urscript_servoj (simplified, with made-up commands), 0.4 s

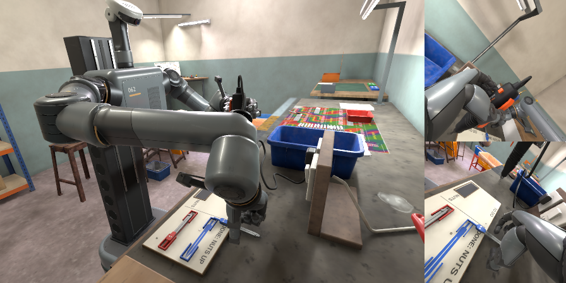R joints 71 62 -67 62 123 -79 -77, 637 -318 20, -3 -6 -100, 5 100 -6, 18, tips 17 22 108, 26 70 109, 6 44 75, -13 40 67. L joints 34 34 -47 120 -2 -31 138, 553 -99 221, 14 -99 -2, -99 -14 -1, 40, tips 16 -18 124, 26 -75 124, 6 -75 125, -13 -39 59. Torso joints 500. Base. Camera 751 -664 370, -42 83 -37, 90 43 -5
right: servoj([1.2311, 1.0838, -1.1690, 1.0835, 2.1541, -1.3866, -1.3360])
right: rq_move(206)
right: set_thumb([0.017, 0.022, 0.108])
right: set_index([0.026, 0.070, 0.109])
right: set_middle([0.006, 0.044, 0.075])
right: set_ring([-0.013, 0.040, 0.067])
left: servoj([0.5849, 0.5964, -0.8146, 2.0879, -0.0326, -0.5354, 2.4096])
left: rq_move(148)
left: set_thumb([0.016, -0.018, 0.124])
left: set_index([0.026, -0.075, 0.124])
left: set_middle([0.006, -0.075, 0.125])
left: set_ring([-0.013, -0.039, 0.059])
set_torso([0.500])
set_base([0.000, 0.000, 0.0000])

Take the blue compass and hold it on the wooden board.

right: servoj([1.2437, 1.0466, -1.1744, 1.0446, 2.1596, -1.3980, -1.2440])
right: rq_move(210)
right: set_thumb([0.017, 0.022, 0.107])
right: set_index([0.026, 0.067, 0.109])
right: set_middle([0.006, 0.044, 0.074])
right: set_ring([-0.013, 0.039, 0.067])
left: servoj([0.5844, 0.5964, -0.8137, 2.0899, -0.0341, -0.5354, 2.4102])
left: rq_move(188)
left: set_thumb([0.019, -0.036, 0.121])
left: set_index([0.025, -0.065, 0.123])
left: set_middle([0.006, -0.067, 0.123])
left: set_ring([-0.013, -0.039, 0.058])
set_base([0.000, 0.000, 0.0003])
